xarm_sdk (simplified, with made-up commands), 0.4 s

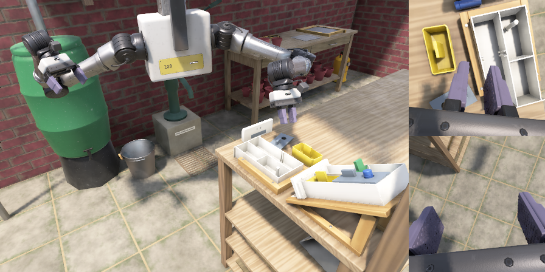R 273 -447 307, 49 42 -76, 68 -73 4, 94. L 591 243 166, 52 -7 -85, -15 -99 -1, 22. Base. Camera 1256 -259 624, -81 24 -54, 32 95 -6
right.set_servo_cartesian([272.6, -447.3, 307.4, 177.0, -40.3, 45.0])
right.set_gripper_position(850)
left.set_servo_cartesian([591.2, 243.5, 165.9, -179.2, -31.6, -8.8])
left.set_gripper_position(200)
base.move(0.0, 0.0, 0.0)

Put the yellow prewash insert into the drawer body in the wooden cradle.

right.set_servo_cartesian([272.6, -447.4, 307.4, 177.0, -40.2, 45.0])
left.set_servo_cartesian([631.8, 303.4, 129.0, -179.8, -34.4, 7.4])
